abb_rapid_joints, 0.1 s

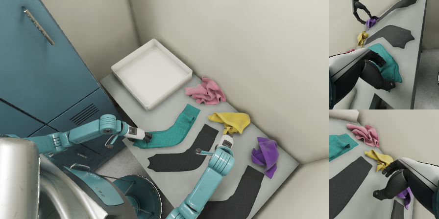R joints 27 12 3 102 12 -87 0, 541 -298 903, 0 0 -100, 100 0 0, 60, tips 15 9 124, 21 84 125, 4 84 125. L joints 15 20 -37 115 29 -73 -11, 377 52 820, 0 0 -100, -57 82 0, 61, tips 15 -9 125, 22 -85 126, 4 -85 125. Torso joints 334. Base. Camera 266 -257 1744, 31 30 -90, 57 -82 -7
T_ROB_R: MoveAbsJ [26.8,12.0,3.0,102.4,12.4,-86.5,-0.3], vmax, fine, tool0;
T_ROB_R: g_MoveTo 59.6;
T_ROB_R: Set_thumb [15.3,9.5,124.1];
T_ROB_R: Set_index [21.1,84.1,125.4];
T_ROB_R: Set_middle [3.9,84.0,125.0];
T_ROB_L: MoveAbsJ [15.0,19.7,-36.8,114.8,29.4,-72.7,-11.2], vmax, fine, tool0;
T_ROB_L: g_MoveTo 61.3;
T_ROB_L: Set_thumb [15.2,-8.8,124.5];
T_ROB_L: Set_index [21.5,-84.9,125.6];
T_ROB_L: Set_middle [3.9,-85.2,125.1];
Set_torso [333.9];
Set_base [0.0,0.0,0.0];

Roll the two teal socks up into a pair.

T_ROB_R: g_MoveTo 59.5;
T_ROB_R: Set_thumb [15.2,9.8,124.1];
T_ROB_R: Set_index [21.1,84.4,125.4];
T_ROB_R: Set_middle [3.9,84.6,124.8];
T_ROB_L: MoveAbsJ [15.2,19.7,-36.8,115.1,29.5,-73.1,-11.0], vmax, fine, tool0;
T_ROB_L: g_MoveTo 58.4;
T_ROB_L: Set_thumb [15.2,-10.8,124.5];
T_ROB_L: Set_index [21.5,-83.0,125.6];
T_ROB_L: Set_middle [3.9,-83.2,125.1];
